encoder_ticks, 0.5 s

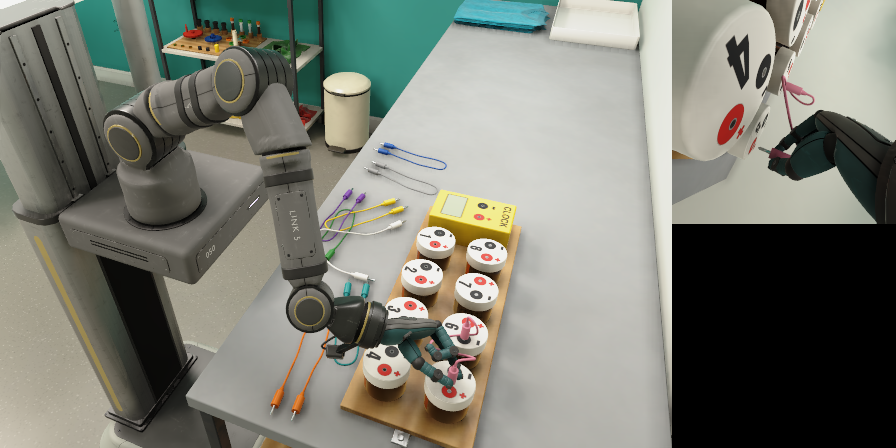R joints 1 54 -27 101 -37 -62 -34, 630 -143 109, 81 -41 -43, 50 86 11, 0, tips 12 30 104, 15 49 106, 5 37 53. Torso joints 581. Base. Camera 653 -598 730, -30 71 -63, 92 38 -1
2058,2668,1745,3193,1631,1345,1664,0,12,30,104,15,49,106,5,37,53,581,0,0,2048

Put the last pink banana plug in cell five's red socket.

2071,2695,1756,3180,1646,1321,1657,0,14,41,101,15,37,102,5,38,52,581,0,0,2048
